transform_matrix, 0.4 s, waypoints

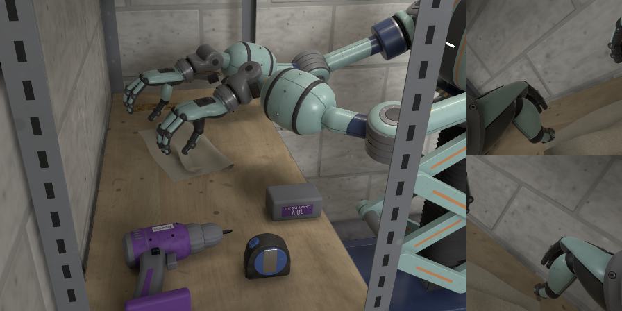R 847 -114 67, 49 15 -86, 84 19 51, 42, tips 15 19 124, 21 75 126, 4 75 126, -13 76 122. L 776 82 64, 43 8 -90, -84 -32 -43, 42, tips 15 -18 124, 21 -75 125, 4 -75 125, -13 -75 122. Camera 803 1014 534, -15 -87 -47, -99 16 0
right matrix: -0.235 0.839 0.491 0.847 0.971 0.188 0.145 -0.114 0.030 0.511 -0.859 0.067; gripper: 0.042; thumb: 0.015 0.019 0.124; index: 0.021 0.075 0.126; middle: 0.004 0.075 0.126; ring: -0.013 0.076 0.122
left matrix: 0.326 -0.843 0.429 0.776 -0.943 -0.322 0.084 0.082 0.068 -0.432 -0.899 0.064; gripper: 0.042; thumb: 0.015 -0.018 0.124; index: 0.021 -0.075 0.125; middle: 0.004 -0.075 0.125; ring: -0.013 -0.075 0.122

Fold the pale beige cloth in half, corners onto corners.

right matrix: -0.205 0.895 0.395 0.832 0.978 0.174 0.113 -0.115 0.032 0.410 -0.912 0.063; gripper: 0.044; thumb: 0.015 0.017 0.124; index: 0.021 0.076 0.126; middle: 0.004 0.076 0.125; ring: -0.013 0.077 0.122
left matrix: 0.277 -0.853 0.443 0.757 -0.950 -0.313 -0.009 0.063 0.147 -0.418 -0.897 0.061; gripper: 0.033; thumb: 0.015 -0.022 0.125; index: 0.021 -0.072 0.125; middle: 0.004 -0.071 0.125; ring: -0.013 -0.071 0.122
